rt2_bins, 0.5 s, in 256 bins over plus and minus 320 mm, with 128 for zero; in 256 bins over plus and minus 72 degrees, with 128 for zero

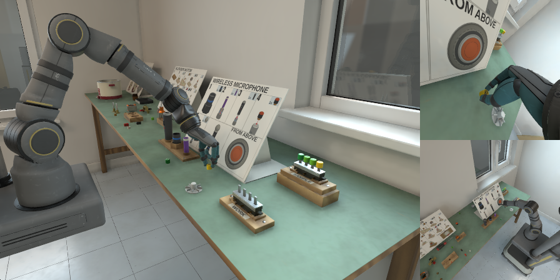R 485 -117 47, 2 -4 -100, 38 -92 4, 5, tips 13 26 105, 13 51 105, 6 36 58. Base. Camera 100 -743 379, 50 80 -33, 85 -53 -1

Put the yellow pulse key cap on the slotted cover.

0 124 91 145 129 128 177 255 128 128 128 128 128 128 128 128 128 128 128 128
